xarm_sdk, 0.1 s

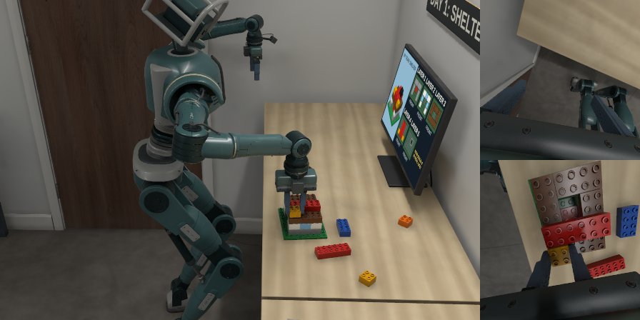R 314 -473 87, 1 0 -100, 100 -8 1, 31. L 331 399 202, 1 0 -100, 0 -100 0, 110. Base. Camera 4 -1720 934, 11 87 -47, 99 -13 -1
right.set_servo_cartesian([314.0, -472.8, 87.0, 179.6, 0.1, 85.5])
right.set_gripper_position(236)
left.set_servo_cartesian([330.9, 399.4, 201.7, -180.0, -0.5, 0.0])
left.set_gripper_position(850)
base.move(0.0, 0.0, 0.0)

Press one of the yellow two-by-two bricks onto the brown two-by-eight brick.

right.set_servo_cartesian([314.0, -472.8, 71.0, 179.7, 0.1, 85.5])
right.set_gripper_position(2)
left.set_servo_cartesian([331.8, 398.4, 201.7, -179.9, -0.4, 0.0])
base.move(-0.1, 0.0, 0.0)
